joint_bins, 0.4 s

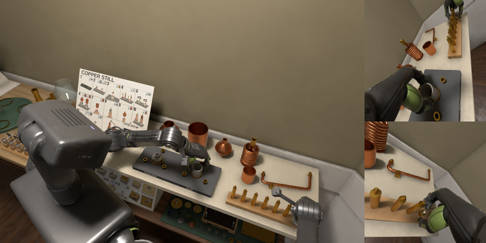R joints 86 63 -99 80 -105 42 -156, 585 -416 40, 0 0 -100, 100 1 0, 27, tips 15 25 124, 24 68 125, 7 68 125, -10 40 66, -21 39 60. L joints 55 17 -58 105 36 -87 38, 488 -16 69, 0 1 -100, -88 48 0, 38, tips 15 -19 124, 24 -72 126, 6 -73 125, -10 -43 56, -22 -42 51. Torso joints 417. Base. Camera -34 -410 909, 55 51 -67, 68 -73 1

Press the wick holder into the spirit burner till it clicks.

124 127 127 126 127 123 129 73 128 128 128 128 128 128 128 128 128 128 128 128 128 128 128 128 128 128 128 128 128 128 62 128 128 128 128 128 128 128 128 128 128 128 128 128 128 128 128 128 128 128
